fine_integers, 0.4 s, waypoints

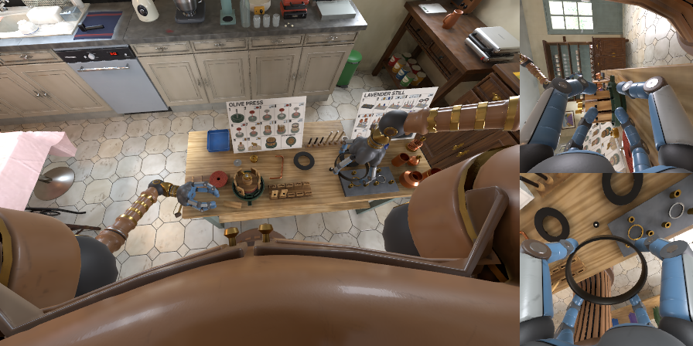R 421 -463 1022, 0 0 -100, -96 -27 0, 140, tips 0 -79 179, 79 0 179, 0 80 179, -80 0 179. L 378 193 874, -27 -95 -14, -65 28 -71, 58, tips 0 39 178, 37 0 178, 0 -38 178, -38 0 178. Base. Camera 95 -8 1742, 42 -5 -91, -11 -99 0
42090,-46301,102160,25023,-18988,-4,14015,0,-7938,17926,7936,16,17880,7,8037,17900,-8010,-20,17893,37845,19295,87416,4872,-19112,14895,5759,0,3916,17802,3746,-11,17781,-11,-3803,17813,-3843,-10,17796,0,0,0

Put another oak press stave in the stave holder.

42103,-46282,102256,25018,-18983,7,12527,0,-6014,17749,4533,333,17381,-100,4433,17496,-4309,391,17391,37666,18473,86783,5928,-23230,11300,6050,0,4017,17902,3946,-11,17881,-11,-4003,17913,-3943,-10,17896,6,-2,0
